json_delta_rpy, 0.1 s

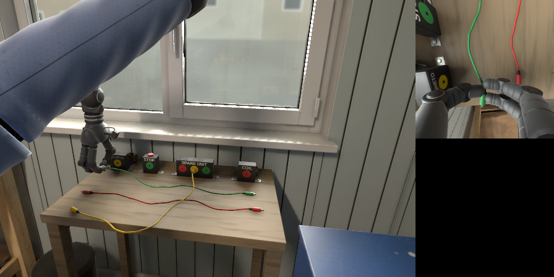R 700 -312 49, 1 0 -100, -89 45 -1, 0, tips 0 -12 158, 15 6 159, -15 12 160. Base. Camera -171 -557 467, 93 -15 -34, -15 -99 2

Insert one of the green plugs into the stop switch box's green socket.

{"arm": {"position": {"x": -1.2, "y": -3.1, "z": 9.8}, "rotation": {"roll": 0.1, "pitch": -0.1, "yaw": -3.9}, "thumb": {"thumb_x": 0.0, "thumb_y": 3.6, "thumb_z": -3.0}, "index": {"index_x": 0.0, "index_y": -3.5, "index_z": -1.9}, "middle": {"middle_x": 0.0, "middle_y": -2.8, "middle_z": -1.8}}}
